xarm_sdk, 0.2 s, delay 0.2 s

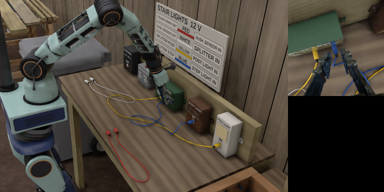R 610 -56 919, 35 1 -94, -1 -100 -1, 28. Base. Camera -215 -1240 1778, 44 74 -51, 87 -49 3
arm.set_servo_cartesian([610.4, -55.9, 919.0, -179.2, -20.5, -1.1])
arm.set_gripper_position(171)
base.move(0.0, 0.0, 0.0)

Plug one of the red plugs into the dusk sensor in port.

arm.set_servo_cartesian([539.3, -66.4, 948.0, -179.4, -20.2, 16.3])
